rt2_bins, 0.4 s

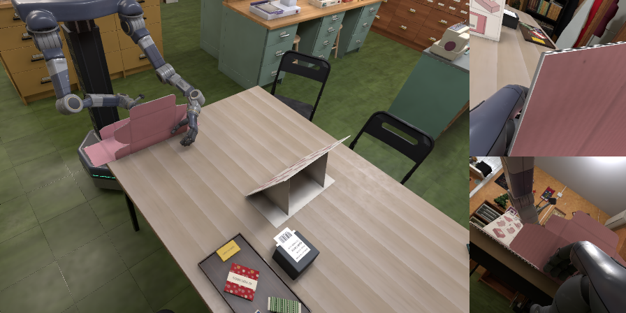R 438 88 -12, 83 17 -53, 52 11 85, 50, tips 15 14 125, 21 79 125, 4 79 125, -12 81 122, -28 82 109. L 700 77 61, -2 -87 -50, -100 3 0, 72, tips 14 -3 124, 21 -89 126, 4 -89 125, -12 -90 122, -28 -91 109. Base. Camera 1569 -466 992, -47 52 -71, 66 74 11

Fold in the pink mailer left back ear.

0 128 128 128 128 128 128 123 128 128 128 128 128 128 128 128 128 128 127 127 128 128 128 138 127 122 128 128 128 68 128 128 128 128 128 128 128 128 128 128 128 128 128 128 128 128 128 128
